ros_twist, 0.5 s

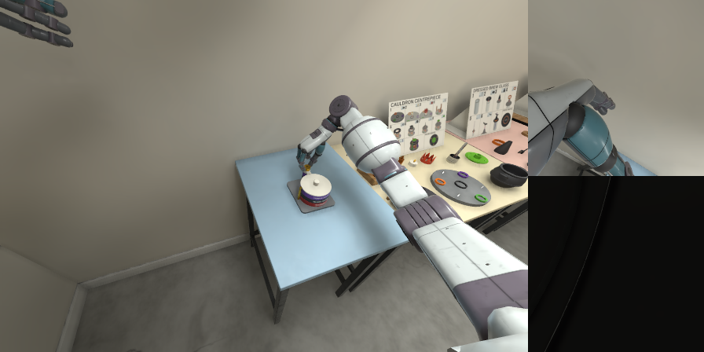R 748 -280 970, 0 0 -100, -14 99 0, 7, tips 13 41 154, 31 81 155, 8 55 87. L 657 308 1469, 40 -79 -46, -76 -57 32, 119, tips 21 14 152, 30 -130 154, 6 -130 154. Base. Camera 152 -11 1516, 71 -10 -70, -13 -99 0

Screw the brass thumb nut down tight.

right_twist: {linear: {x: 0.000, y: 0.000, z: 0.000}, angular: {x: 0.00, y: 0.00, z: 0.00}}
right_gripper: {position: 0.015}
right_thumb: {thumb_x: -0.001, thumb_y: -0.033, thumb_z: 0.005}
right_index: {index_x: -0.010, index_y: 0.032, index_z: 0.006}
right_middle: {middle_x: 0.000, middle_y: 0.000, middle_z: 0.000}
left_twist: {linear: {x: 0.000, y: 0.000, z: 0.000}, angular: {x: 0.00, y: 0.00, z: 0.00}}
left_gripper: {position: 0.119}
left_thumb: {thumb_x: 0.000, thumb_y: 0.000, thumb_z: 0.000}
left_index: {index_x: 0.000, index_y: 0.000, index_z: 0.000}
left_middle: {middle_x: 0.000, middle_y: 0.000, middle_z: 0.000}
cmd_vel: {linear: {x: 0.000, y: 0.000}, angular: {z: 0.000}}
